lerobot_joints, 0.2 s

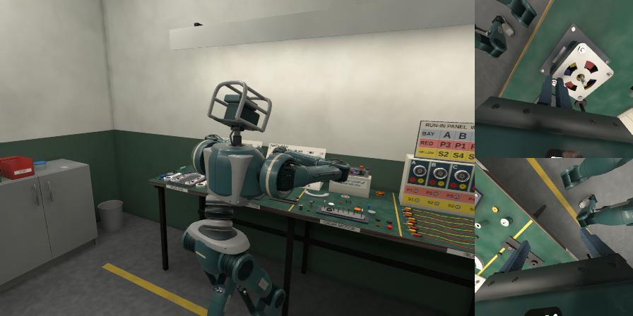R joints 86 24 -81 123 -90 98 -157, 319 -41 127, 2 0 -100, -97 26 -2, 100. L joints 96 46 -101 117 -90 81 -162, 401 164 82, 3 -2 -100, 79 62 1, 9. Torso joints 333. Base. Camera -785 -731 611, 72 65 -23, 67 -74 2
{"right_j1.pos": 86.4, "right_j2.pos": 23.8, "right_j3.pos": -81.1, "right_j4.pos": 122.8, "right_j5.pos": -89.7, "right_j6.pos": 98.5, "right_j7.pos": -156.5, "right_grip.pos": 91, "left_j1.pos": 96.2, "left_j2.pos": 46.5, "left_j3.pos": -100.7, "left_j4.pos": 117.3, "left_j5.pos": -90.1, "left_j6.pos": 81.3, "left_j7.pos": -161.5, "left_grip.pos": 8, "t1.pos": 332.6, "forward.pos": 0.0, "left.pos": 0.0, "turn_left.pos": 0.0}

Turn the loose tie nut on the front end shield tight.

{"right_j1.pos": 86.4, "right_j2.pos": 23.8, "right_j3.pos": -81.1, "right_j4.pos": 122.8, "right_j5.pos": -89.8, "right_j6.pos": 98.5, "right_j7.pos": -156.6, "right_grip.pos": 91, "left_j1.pos": 96.4, "left_j2.pos": 46.2, "left_j3.pos": -100.7, "left_j4.pos": 117.3, "left_j5.pos": -90.3, "left_j6.pos": 81.6, "left_j7.pos": -161.2, "left_grip.pos": 22, "t1.pos": 332.6, "forward.pos": 0.0, "left.pos": 0.1, "turn_left.pos": 0.0}
